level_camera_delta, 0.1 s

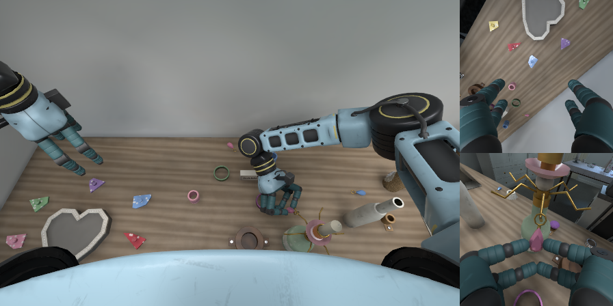R 162 565 127, 44 52 -73, -80 -14 -58, 15, tips 18 -16 109, 19 15 109, -19 7 108, -19 -6 108. L -320 352 216, 0 100 -1, -67 0 74, 96, tips 18 56 131, 19 -56 131, -19 -56 131, -19 56 131. Base. Head 0 60. Camera 682, 0 87 50, 100 0 0

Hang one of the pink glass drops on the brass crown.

R500500500500500500501t500499500i500501500m500501500r500499500 Li500499500m500500500r500501500 B500500500 E500500
